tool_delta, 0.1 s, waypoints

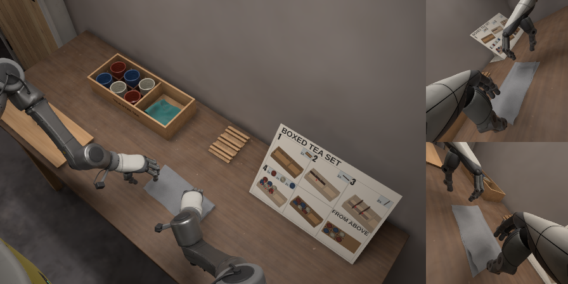R -99 1220 555, 2 99 15, 7 -15 99, 55, tips 13 15 134, 25 86 135, 7 86 136, -12 87 131. L -267 1221 674, 14 99 5, -96 15 -23, 55, tips 13 -15 134, 25 -86 135, 7 -87 135, -11 -87 131. Base. Camera 1300, -2 83 56, 100 2 0

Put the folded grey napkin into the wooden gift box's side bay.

R500512500502503485504t500499500i500501500m500501500r500501500 L503496498497504516503t500501500i500499500m500499500r500499500 B499499500
